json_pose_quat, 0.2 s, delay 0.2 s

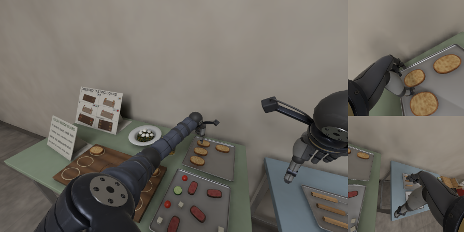R 506 57 328, 0 0 -100, 100 0 0, 96, tips 15 -12 123, 21 106 124, 4 106 125, -13 107 122, -28 104 102. L 678 483 60, 6 -12 -99, -85 -52 1, 42, tips 15 -8 124, 15 -85 125, 6 -43 74, -10 -40 66, -21 -39 60. Base. Camera 108 70 619, 54 67 -51, 78 -63 0
{"right": {"position": [0.506, 0.057, 0.328], "rotation": [0.000, -0.707, -0.707, 0.001], "gripper": 0.096, "thumb": [0.015, -0.012, 0.123], "index": [0.021, 0.106, 0.124], "middle": [0.004, 0.106, 0.125], "ring": [-0.013, 0.107, 0.122], "little": [-0.028, 0.104, 0.102]}, "left": {"position": [0.678, 0.483, 0.060], "rotation": [0.036, 0.870, -0.488, 0.055], "gripper": 0.042, "thumb": [0.015, -0.008, 0.124], "index": [0.015, -0.085, 0.125], "middle": [0.006, -0.043, 0.074], "ring": [-0.010, -0.040, 0.066], "little": [-0.021, -0.039, 0.060]}, "base": [0.000, 0.000, 0.000]}

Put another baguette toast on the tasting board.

{"right": {"position": [0.505, 0.058, 0.328]}, "left": {"position": [0.685, 0.477, 0.051], "rotation": [0.033, 0.870, -0.488, 0.059], "thumb": [0.015, -0.009, 0.124], "index": [0.015, -0.086, 0.125]}}
